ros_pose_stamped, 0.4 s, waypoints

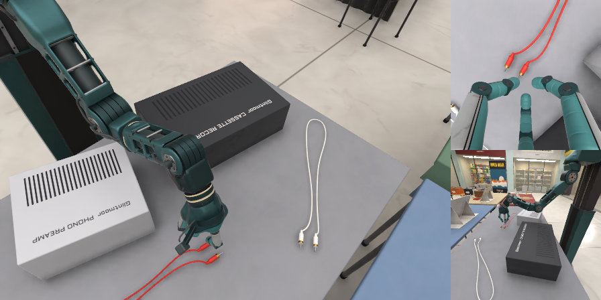R 632 35 883, 0 0 -100, -99 17 0, 24, tips 0 -21 152, 17 10 152, -18 10 152. Base. Camera 838 -147 1563, -41 46 -79, 70 71 6
pose: {position: {x: 0.6320, y: 0.0355, z: 0.8833}, orientation: {x: -0.646, y: 0.763, z: -0.002, w: 0.001}}
gripper: {position: 0.0242}
thumb: {thumb_x: 0.0000, thumb_y: -0.0206, thumb_z: 0.1525}
index: {index_x: 0.0175, index_y: 0.0101, index_z: 0.1520}
middle: {middle_x: -0.0177, middle_y: 0.0102, middle_z: 0.1520}
base: {forward: 0.0000, left: 0.0000, turn_left: 0.000}

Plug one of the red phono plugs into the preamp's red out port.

pose: {position: {x: 0.6363, y: 0.0313, z: 0.8673}, orientation: {x: -0.646, y: 0.763, z: -0.004, w: 0.002}}
gripper: {position: 0.0241}
thumb: {thumb_x: 0.0000, thumb_y: -0.0209, thumb_z: 0.1518}
index: {index_x: 0.0179, index_y: 0.0100, index_z: 0.1522}
middle: {middle_x: -0.0181, middle_y: 0.0101, middle_z: 0.1521}
